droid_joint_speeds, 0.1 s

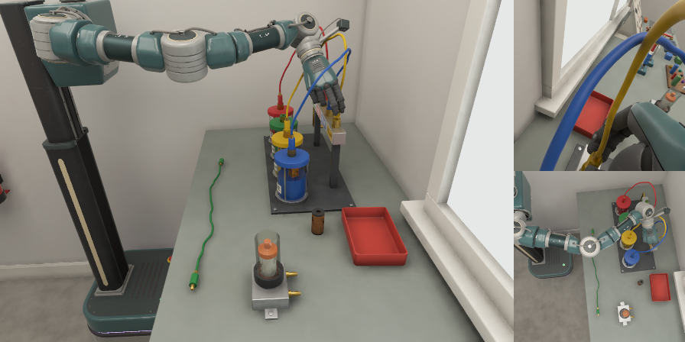R joints 83 20 -77 53 37 -98 125, 751 -218 1043, 35 1 -94, -1 -100 -2, 10, tips 15 34 124, 23 59 125, 6 58 125, -10 41 57, -22 42 51. Torso joints 743. Base. Camera 539 -1080 1356, 0 87 -49, 100 -2 -5

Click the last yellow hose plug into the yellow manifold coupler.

[-0.01, -0.10, -0.10, -0.08, -0.10, -0.05, -0.01, 1.00, 0.000, 0.021, -0.010, 0.000, -0.010, -0.004, -0.001, -0.010, -0.005, -0.005, 0.011, -0.005, 0.000, 0.000, 0.000, 0.000, 0.000, 0.000, 0.00]
